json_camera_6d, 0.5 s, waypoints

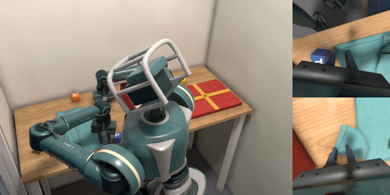R -229 63 1568, -3 79 61, -91 24 -35, 27. L -198 212 1376, -2 79 61, -100 -7 5, 27. Base. Camera 1033, 2 -79 -61
{"right": {"position": [-0.229, 0.063, 1.568], "rotation": [0.423, 0.564, -0.709, -0.906, 0.237, -0.352], "gripper": 0.027}, "left": {"position": [-0.198, 0.212, 1.376], "rotation": [-0.083, 0.609, -0.789, -0.996, -0.070, 0.051], "gripper": 0.027}, "base": [0.000, 0.000, 0.000]}

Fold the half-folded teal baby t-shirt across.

{"right": {"position": [-0.229, 0.069, 1.573], "rotation": [0.423, 0.564, -0.709, -0.906, 0.236, -0.352], "gripper": 0.026}, "left": {"position": [-0.198, 0.218, 1.380], "rotation": [-0.081, 0.608, -0.790, -0.996, -0.068, 0.049], "gripper": 0.027}, "base": [0.000, 0.000, 0.000]}
